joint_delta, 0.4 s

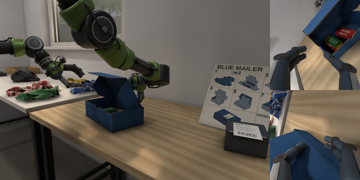R joints -7 33 37 72 -96 43, 595 33 92, 5 65 -76, 55 -65 -52, 50, tips 0 -35 146, 12 33 147, -12 33 147. L joints -1 -39 131 30 -66 16, 392 158 186, 89 -8 -44, -40 -61 -68, 45, tips 0 31 145, 12 -31 146, -12 -31 146. Torso joints 712. Base. Camera 77 -726 330, 58 79 -21, 81 -59 1

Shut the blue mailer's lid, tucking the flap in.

R498486522512510524501t500499500i500500500m500500500 L357508559326480629501t500499500i500500500m500501500
